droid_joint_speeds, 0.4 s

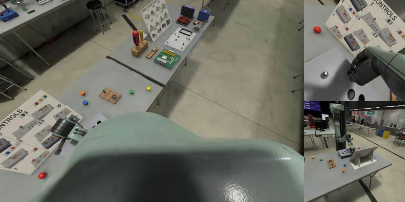R joints -52 6 118 2 -96 -2, 353 386 886, -9 -12 -99, 57 81 -15, 19, tips 20 37 148, 30 77 149, 8 74 150, -13 51 68. Torso joints 655. Base. Camera 91 -19 1616, 44 -14 -89, -30 -95 0

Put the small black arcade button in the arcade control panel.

[0.01, -0.16, 0.10, 0.01, 0.29, -0.01, 0.96, 0.000, 0.000, 0.000, 0.000, 0.000, 0.000, 0.000, 0.000, 0.000, 0.000, 0.000, 0.000, 0.000, 0.000, 0.000, 0.000]
